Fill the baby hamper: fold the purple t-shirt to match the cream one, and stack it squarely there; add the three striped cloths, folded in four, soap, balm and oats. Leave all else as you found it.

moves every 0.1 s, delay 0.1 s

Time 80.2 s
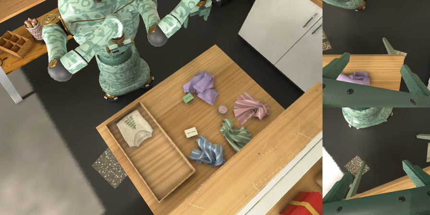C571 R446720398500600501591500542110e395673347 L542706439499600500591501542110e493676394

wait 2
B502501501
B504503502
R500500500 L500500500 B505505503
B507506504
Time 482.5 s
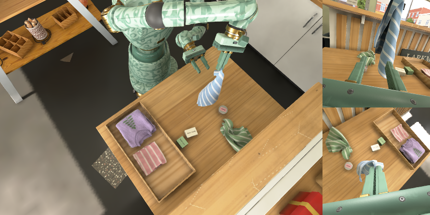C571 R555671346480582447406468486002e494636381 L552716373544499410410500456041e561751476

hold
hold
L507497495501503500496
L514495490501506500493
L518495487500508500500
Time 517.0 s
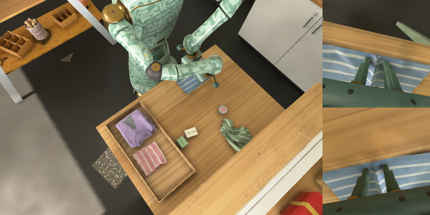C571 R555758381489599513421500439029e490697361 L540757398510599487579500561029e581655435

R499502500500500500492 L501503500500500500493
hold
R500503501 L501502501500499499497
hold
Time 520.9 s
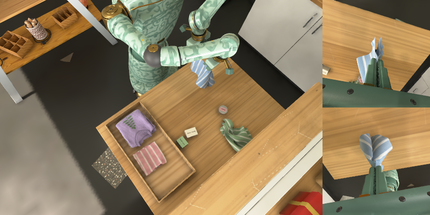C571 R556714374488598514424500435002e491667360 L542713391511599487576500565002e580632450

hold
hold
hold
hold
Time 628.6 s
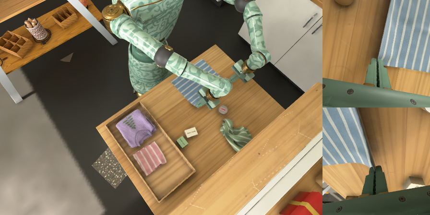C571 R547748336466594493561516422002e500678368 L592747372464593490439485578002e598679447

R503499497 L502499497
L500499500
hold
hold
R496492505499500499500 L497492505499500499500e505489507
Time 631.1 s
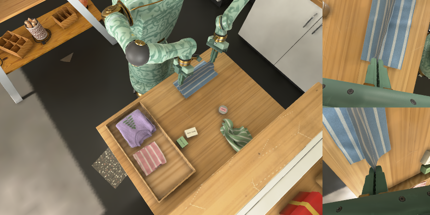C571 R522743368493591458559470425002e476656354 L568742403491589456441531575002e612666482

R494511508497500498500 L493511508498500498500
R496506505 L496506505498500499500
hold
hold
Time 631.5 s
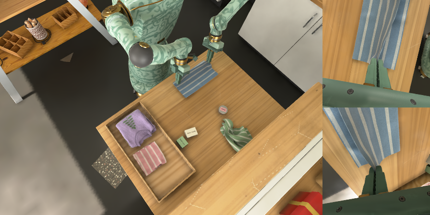C571 R520747371496589455558466426002e478657354 L566746406493588454442534574002e613668482

hold
hold
R500501501503498495500 L500501501
R500502501507496491500 L499502501
R499503501508495490500 L498502501
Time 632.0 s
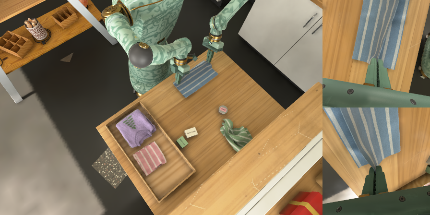C571 R520747371498590457558466426002e476658353 L566746406493588454442534574002e613669482

R499503500508496489500 L498502502
R500503501508496489500 L499503503
R499503501508495489500 L499504503
R498504501508495489500 L498504503
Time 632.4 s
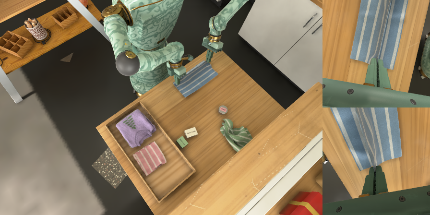C571 R520749371515594469558466426002e463662347 L565748407493588454442534574002e613670483

R498504501508495489500 L498504503
R499504501508495489500 L498505503
R499504502508495489500 L498505504
R500504502508495489500 L498505504e498500496
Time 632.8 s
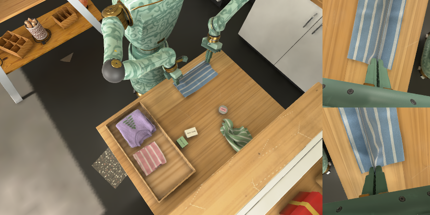C571 R520751371534593483558465426002e445670342 L564750408493588454442534574002e613672483

R499504502508496490500 L498505504e498500496
R498506503505497494500 L497506504e500504499
R497507504502499498500 L497507505
R497508504 L498507505
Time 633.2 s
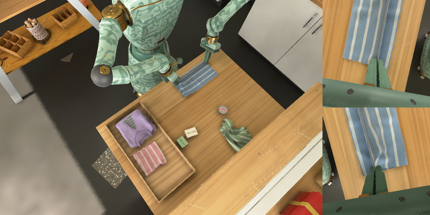C571 R520753372545589493558465426002e438675342 L563752409493588453442534574002e613672482

R497507503 L498506504
R497504502 L499504502
hold
hold
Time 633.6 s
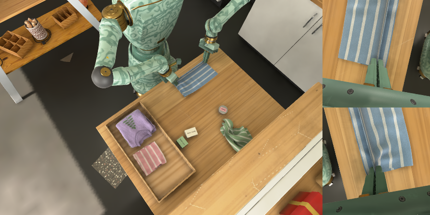C571 R519755373545589494558466426002e438677342 L562755410493588453442534574002e613675482

hold
R498500501500500500510 L499500502501500499507
R497500502500500500515 L498500504501500499515
R497499503 L497499504500500500500
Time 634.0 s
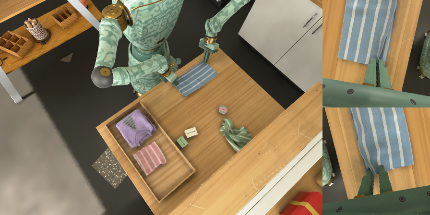C571 R518756374545589494558466426017e437677342 L562755411494589454442534574016e613674481

R497499504500500501509 L497499505500500500509
R497499504 L497499505500500500500
R497498504 L497499504
R497494503 L497494503
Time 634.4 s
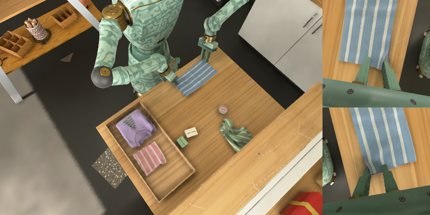C571 R517755375544590494558466426026e437677342 L561755413494589454442534574026e613675482

R498489503499500500504 L497489502500500500504
R498486502 L498486502
R499487502 L499487502
R500492501 L499492501
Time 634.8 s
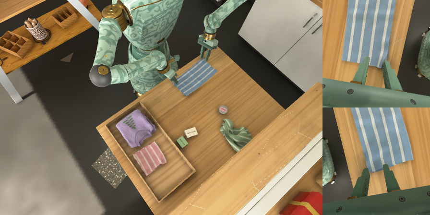C571 R516751376544590493558466426030e436675342 L560750414494589454442534574030e613672483

hold
hold
hold
R501498499503505502503 L499498500501505498503
R504497497505510504505 L498497499502509496505
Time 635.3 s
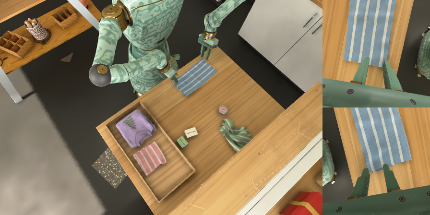C571 R516750376543590493558466425031e436674342 L560749414493589454443534575030e613671483

R506495494506512506500 L497496498503511495500
R507494494506511506500 L496495497503511494503e495483485
R508494492506511506500 L495494497503511494500e493483483
R510493491506512505505 L495494497503511495500e494485487
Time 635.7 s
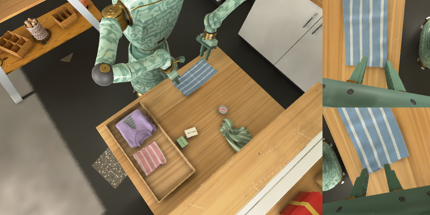C571 R518748374536593494548477415035e440672342 L559748413493591458456535583038e612666479

R511492491506512505500 L495494497503511495500e494486488
R511492492506512505500 L495494497503511495505e492485486
R511493492506512506500 L494494496503512494500
R512493492506511506505 L494494495502512494500
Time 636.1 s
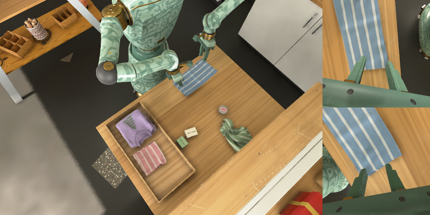C571 R523745370528596498533488406040e445670342 L557745412494593464473534590043e609660473

R512492493505511506500 L494494495502511495500
R512492494505512505503 L494494496503511495505
R512494494506512505500 L494495495503511495500
R511495495506511505500 L494495494503511495500
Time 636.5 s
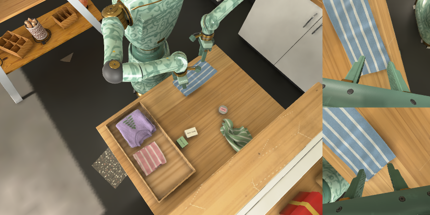C571 R528742367519598502517499401048e451669343 L554743410496595468492531595048e605654467

R510496497506511506500 L494497495503511495500
R509497499505512506504 L494498495503511494504
R508499500503513505500 L494499495503511495500
R509500501502513505503 L494499495503512495503
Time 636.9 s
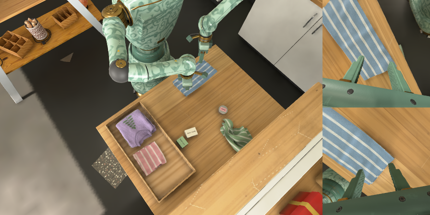C571 R533741366511599508499508400052e458669344 L552742407499596473510527596052e600650461

R510500503501513505500 L493500494502512495500
R511501504501514505500e520497506 L493501493502512495500
R512502505501514505500 L492501493503511496500
R513502506500514506504 L492501493503511496504
